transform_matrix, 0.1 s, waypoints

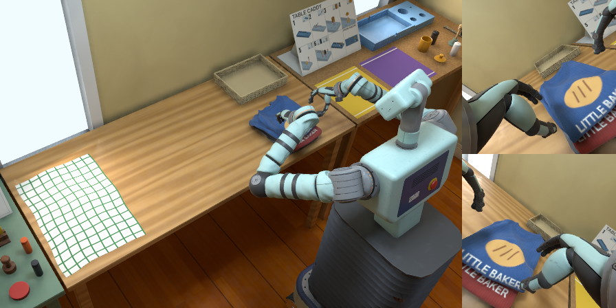R 517 -90 154, 6 24 -97, 99 7 8, 60, tips 13 4 105, 18 76 106, 3 77 105. L 505 85 148, 13 -23 -97, -99 -8 -11, 50, tips 13 -8 104, 18 -71 106, 4 -71 105. Base. Camera -445 1174 1491, 52 -44 -73, -60 -80 6
right matrix: -0.091 0.994 0.057 0.517 0.968 0.075 0.240 -0.090 0.234 0.077 -0.969 0.154; gripper: 0.060; thumb: 0.013 0.004 0.105; index: 0.018 0.076 0.106; middle: 0.003 0.077 0.105
left matrix: 0.051 -0.991 0.127 0.505 -0.970 -0.079 -0.229 0.085 0.237 -0.112 -0.965 0.148; gripper: 0.050; thumb: 0.013 -0.008 0.104; index: 0.018 -0.071 0.106; middle: 0.004 -0.071 0.105
base: 0.000 0.000 0.000

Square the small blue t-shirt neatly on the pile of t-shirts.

right matrix: -0.092 0.994 0.061 0.512 0.968 0.075 0.238 -0.089 0.232 0.081 -0.969 0.148; gripper: 0.059; thumb: 0.013 0.007 0.105; index: 0.018 0.075 0.106; middle: 0.003 0.076 0.105
left matrix: 0.046 -0.988 0.148 0.499 -0.971 -0.079 -0.224 0.079 0.233 -0.133 -0.963 0.144
